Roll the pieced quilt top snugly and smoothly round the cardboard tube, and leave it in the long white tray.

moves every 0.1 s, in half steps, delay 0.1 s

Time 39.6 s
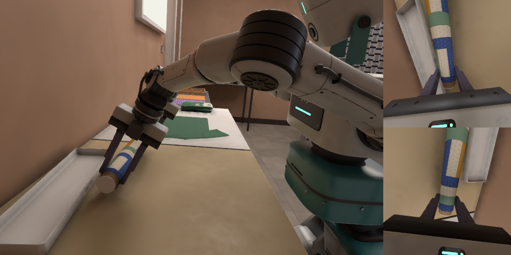C515 R459576476456590502410456504047e544516527 L455576401457590502590544496046e526499340

R445484453e461488445 L458486452499496502500
R442494450500496503500e459496438 L455496450499496502500
R440498447499494502500 L453498446500496500500
R438498445500494500500 L453498446500496500500e497510493
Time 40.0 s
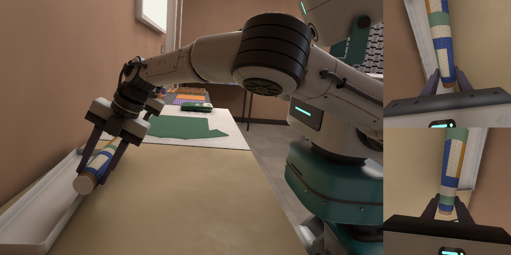C515 R446573465456590501410456501047e535513515 L445573390457590500590543499046e526500336

R440498447502496501500 L454498447499496502500
R442498448500496503500 L453498449499496502500
R442500450499494502500 L455500453500496503500
R444508454 L458508455499496502500
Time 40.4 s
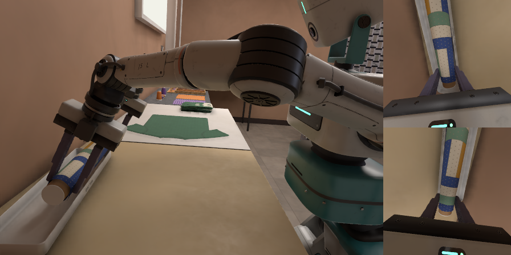C515 R433573454457590499410457497047e526515497 L435573379457590499590543503046e525504336

R452514458500496503500 L463514459499496502500
R472510474 L478510476
R490502493 L493502493
hold
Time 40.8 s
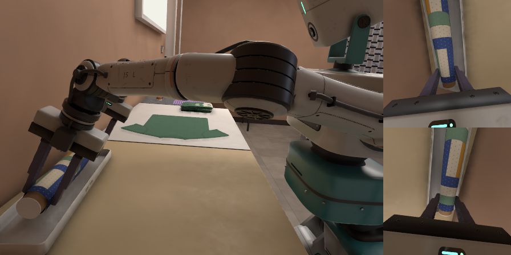C515 R425575446456590498410456495047e523519479 L429575371456590498590544505046e523508336

hold
hold
hold
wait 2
R500522500 L500522500
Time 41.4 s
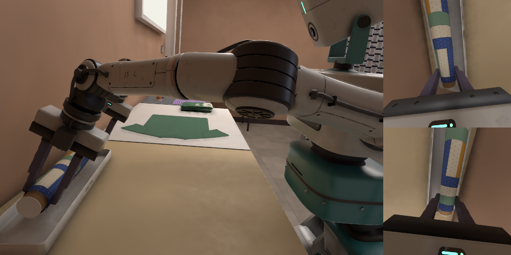C515 R425575446456590498410456495047e523519479 L429575371456590497590544505046e523508336

R500544500 L500544500
R498544499 L500546500e497514500
R500528500 L500528500
R501512498 L501512498
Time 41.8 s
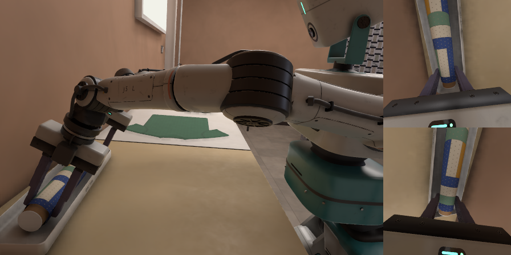C515 R424583446456590498410456495047e522523480 L429583371456590497590544505046e523511336

R500504500500500500510 L500506500500500500510
R500502500
hold
hold
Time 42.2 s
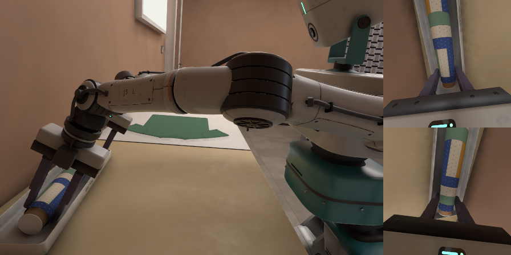C515 R424584446456590498410456495047e522523480 L429584371456590497590544505056e523512336

hold
hold
R501496498 L501496498
R510480500 L510480500
R519460501e505470531 L519460501
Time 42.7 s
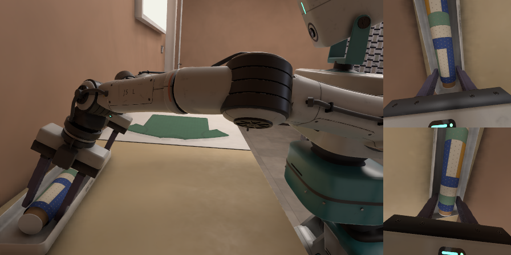C515 R425584446456590498410456495057e522523480 L429584371456590497590544505056e523511336

R529434504e506452536 L529434501
R538418503501500498523 L539416501501500498523
R548418502 L548418502
R556430501498500499500 L555430503e530450470
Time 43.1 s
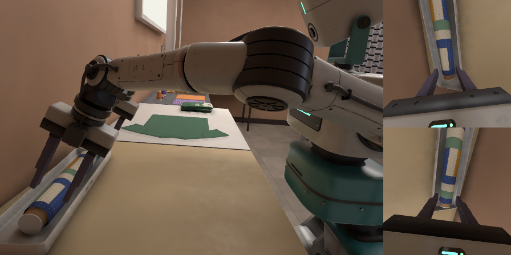C515 R432568446456590498410456495057e525512490 L436568372456590498590544505056e528501329

R563442501 L563442501e535452466
R572448500 L573448498e538458461
R583458498 L583460498e542466456
R584470499 L583470498e539472459
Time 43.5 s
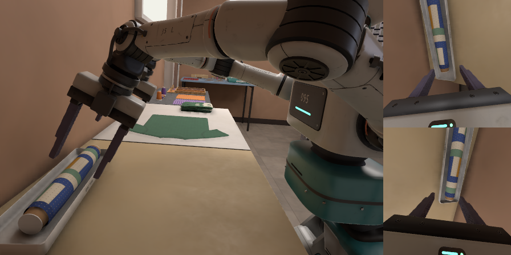C515 R447555447456590498411455495080e531504502 L451555372456590498589544505079e537491320

R553484502 L553484499
hold
hold
hold
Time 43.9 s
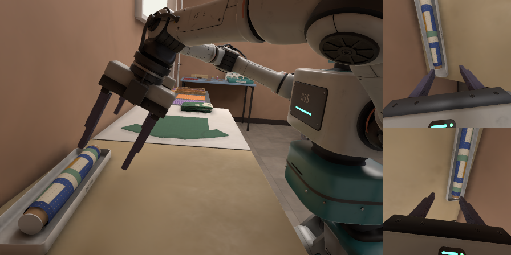C515 R456552447456590498411455495080e533502506 L461552372456590498590544505079e540489317

R501500498
hold
hold
R500500497
hold
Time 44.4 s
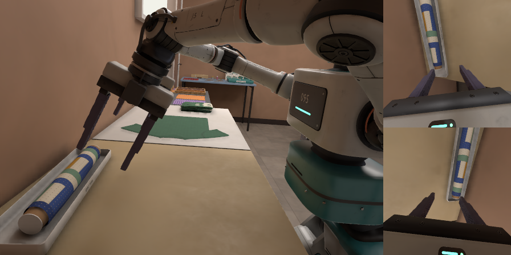C515 R456552447456590498410456495080e533502506 L460552372456590498590544505079e540489317

hold
hold
hold
hold
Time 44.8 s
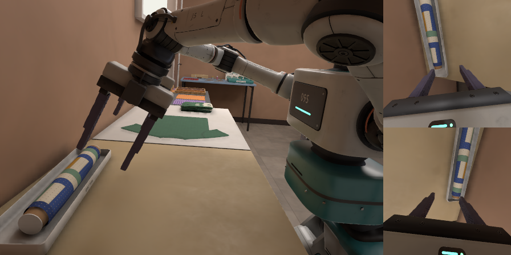C515 R456552446456590498410456495080e533502505 L460552372456590498590544505079e540489317

hold
hold
hold
hold
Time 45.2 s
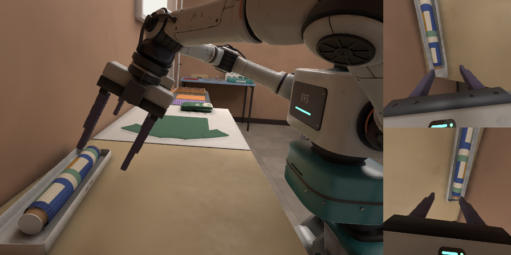C515 R456552446456590498410456495080e533502505 L460552372456590498590544505079e540489317

done
